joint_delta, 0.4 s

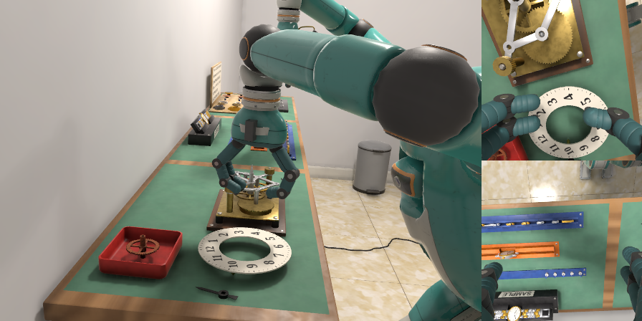R joints 150 98 -89 107 -61 110 134, 416 -338 213, 0 0 -100, 0 100 0, 126, tips 0 -75 146, 12 74 147, -12 74 147. L joints 125 80 -78 114 -72 92 -136, 462 210 83, 1 -1 -100, -94 33 -1, 40, tips 0 29 129, 12 -28 131, -12 -28 130. Torso joints 359. Base. Camera 446 903 355, 6 -95 -30, -100 -8 5

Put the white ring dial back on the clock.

R500500500500499500499500 L473621464603485451780501t500500500i500500500m500500500 B500500500
